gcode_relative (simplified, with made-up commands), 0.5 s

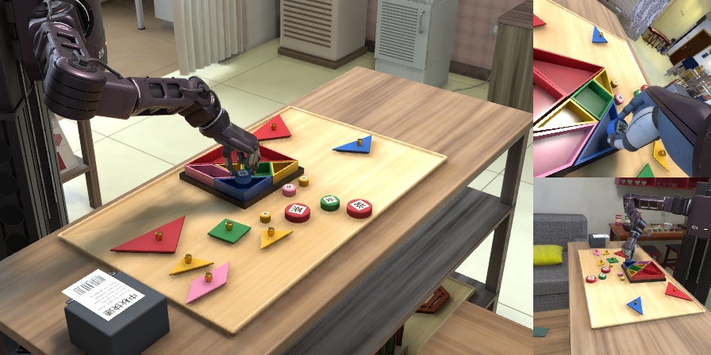R 433 -269 71, 0 0 -100, 100 5 0, 16, tips 12 20 105, 13 59 106, 6 37 56, -8 35 50, -18 34 45. Base. Camera 459 -1608 838, 1 86 -51, 100 -2 -1

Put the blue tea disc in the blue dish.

G91 G1 X-0.5 Y2.1 Z-22.9 A0.0 B0.0 C0.0 S1.1
